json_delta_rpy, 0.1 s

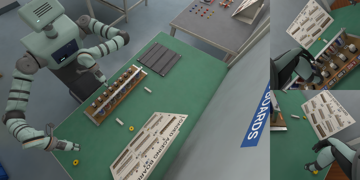R 639 -362 89, -1 0 -100, 91 41 -1, 46, tips 12 7 105, 20 66 105, 6 66 105. L 514 -5 137, 0 0 -100, -100 -1 0, 19, tips 14 -18 90, 14 -61 91, 5 -37 62. Base. Camera 942 -172 832, -32 33 -89, 76 64 -3

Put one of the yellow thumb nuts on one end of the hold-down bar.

{"right": {"position": {"x": 12.1, "y": -19.3, "z": -8.7}, "rotation": {"roll": 0.0, "pitch": 0.0, "yaw": 1.2}, "grip": 0.51}, "left": {"grip": 0.24}}
